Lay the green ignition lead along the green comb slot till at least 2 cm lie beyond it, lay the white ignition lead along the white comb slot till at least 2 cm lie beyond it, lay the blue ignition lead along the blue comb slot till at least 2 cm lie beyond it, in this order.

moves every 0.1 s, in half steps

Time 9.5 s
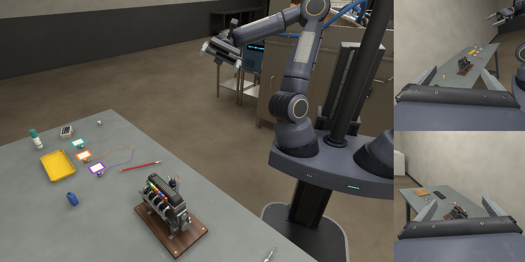C532 R513545432478507403411458517110e599516476 L613560350401507514515541590110e701513400

hold
B502497496
B506488486
B511476472
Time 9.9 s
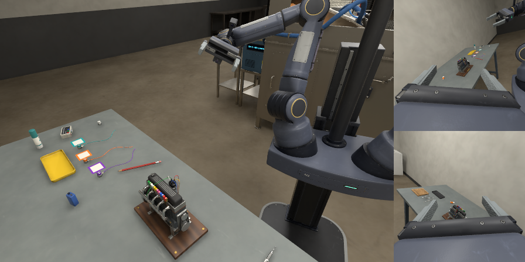C532 R512545434476507403412457519110e597516476 L610560350401507515517541590110e698513399

B517465458
B521456448
B524448439
B525443433
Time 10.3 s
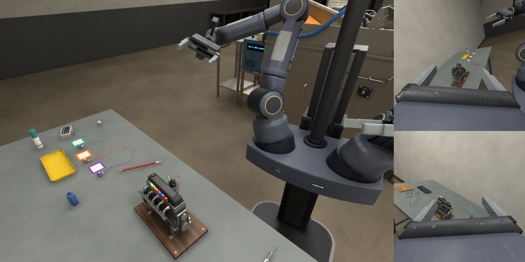C532 R489545455460507409416457534110e584516481 L572560356406507532532541585110e672513390

B526441431
B525443433
B524445436
B522453445
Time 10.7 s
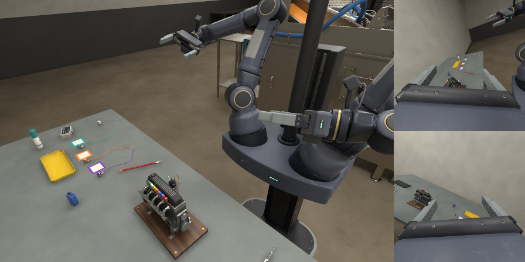C532 R469546484443507418424458549110e567516492 L531560371413507550548541578110e636513385

B518462454
B513472466
B508484481
hold
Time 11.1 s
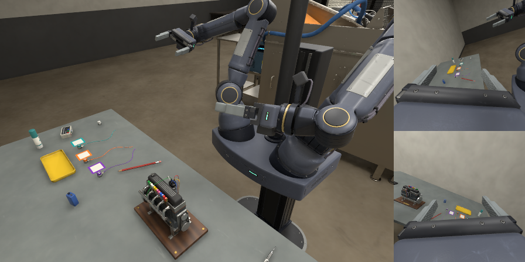C532 R463546498437507423428458555110e560517498 L515560380418507557554541573110e617513385

hold
hold
hold
hold
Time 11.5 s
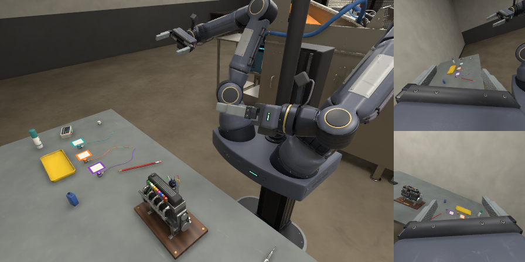C532 R463545498437507423428458555110e559516498 L515560379418507557554541573110e617513385

hold
hold
L496504496502494496460
L490510492504488492460
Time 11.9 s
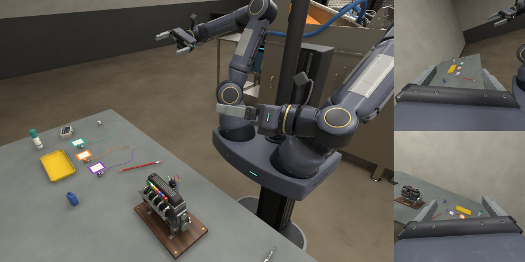C532 R463545497437507423428458555110e559516498 L515560379416508554553539575110e617513385

L485516487507480488460
L479522483509472482500
L475524481511468480460
L471526481511466478460
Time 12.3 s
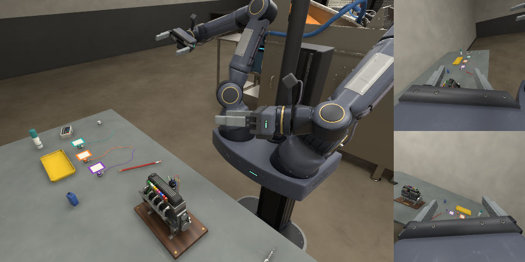C532 R463545498437507423428458555110e559516498 L511564376409514540543529586070e619514387

L471526481511468478460
L469526483511468478460
L467526483511468480471
L467526483511468478500
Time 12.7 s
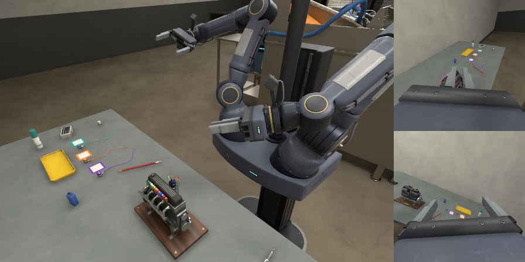C532 R463545498437507423428458555110e559516498 L503571371405528517522515596014e620514387

L467526483509468478500
L463524482509468478500
L459526482511468476500
L457524482509470478500
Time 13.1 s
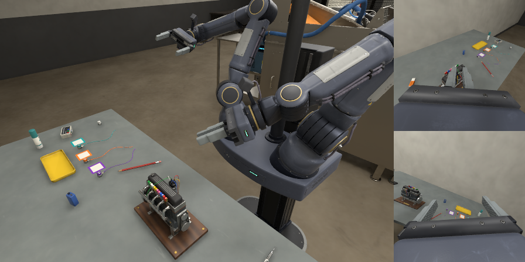C532 R463545498437507423428458555110e559516498 L496576368409541501503506600014e616514382

L461518486507474482500
L466516491505478484500
L470514493505482484500
L464514492505480484500
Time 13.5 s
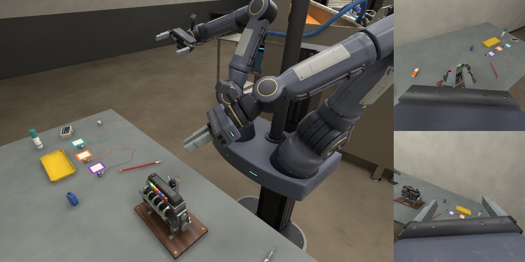C532 R463545498437507423428458555110e559516498 L487580366416553487486502599014e607513375

L448518490507474480500
L438520487509472478500
L436524489509470476500
L438526489509470474500
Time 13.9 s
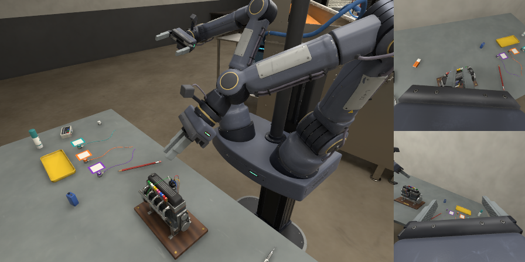C532 R463546497437507423428458555110e559516498 L474585363431567475465500594014e588514366

L440528489509472474500
L446536488511472474500
L455542486513472475500
L463548486513474477500
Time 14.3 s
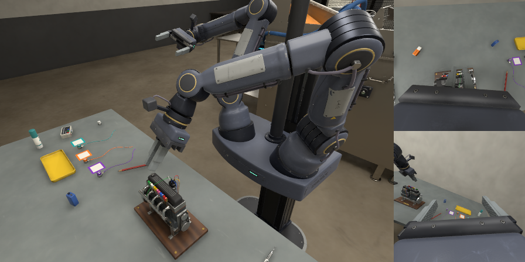C532 R463546498437507423428458555110e559516498 L463593361451582469447500585014e567520362

L470550489513480481500
L480542491511486484500
L490528494506490490500
L498514496504494496500
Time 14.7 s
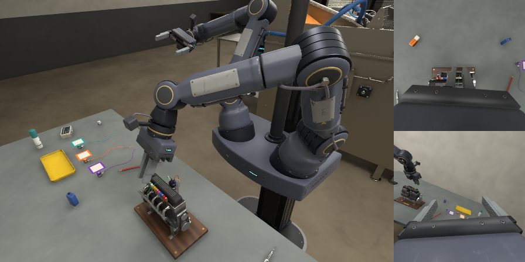C532 R463546497437507423428458555110e559516498 L459601359463588471439500579014e554526360

L500504498
hold
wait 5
L504498500
hold
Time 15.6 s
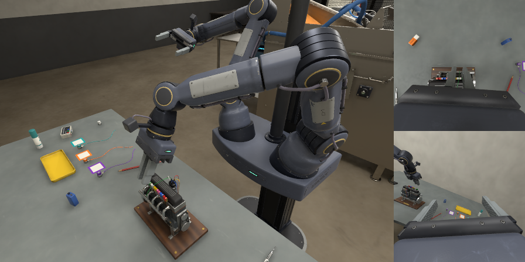C532 R463546497437507423428458555110e559516498 L459602359463588471438500579014e554527360

hold
hold
L502504500502500496500
L500510500506500490500
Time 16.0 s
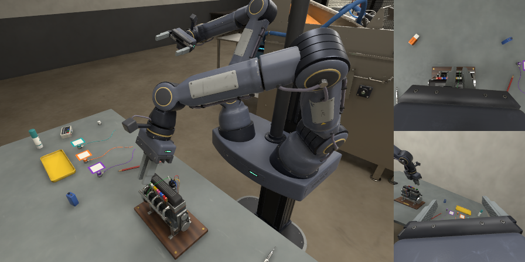C532 R463546498437507423428458555110e559516498 L459602359465589472438500579014e553527360

L498522500513500483500
L496530502517502479500
L496536502515502483500
L498534500511500486500
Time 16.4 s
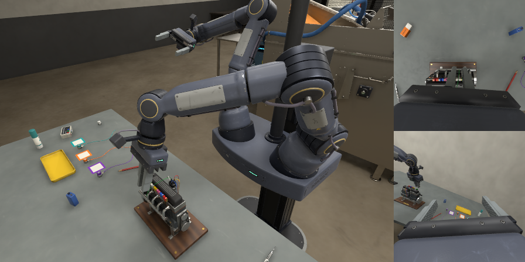C532 R463546497437507423428458555110e559516498 L458608359476595481439500579014e547533357

L502526500504500492500
L502518500502500496500
L504514500
L504514502
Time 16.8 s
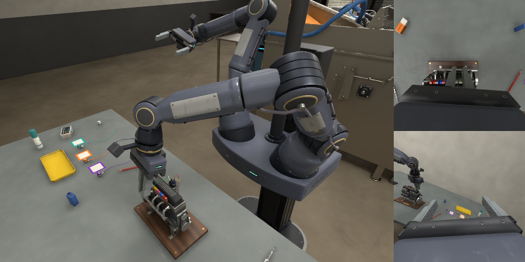C532 R463546497437507423428458555110e559516498 L458613359480597484439500579014e544536356

L506514502
L504510502
hold
L504500500
